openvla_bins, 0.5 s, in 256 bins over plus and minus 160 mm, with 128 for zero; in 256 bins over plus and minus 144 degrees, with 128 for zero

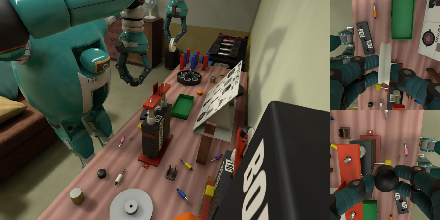R -101 -104 582, -7 83 55, -95 -22 22, 23, tips 0 -20 145, 12 19 147, -12 20 146. L 40 -319 789, -8 79 60, 92 29 -26, 9, tips 0 12 145, 12 -13 146, -12 -13 146. Base. Camera 623, 4 -80 -60

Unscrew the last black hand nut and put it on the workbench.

67 177 107 127 150 143 17 128 128 128 128 128 128 128 128 128 128 128 128 128 128 128 0 128 128 128 128 128 128 128 128 128 128 128 128
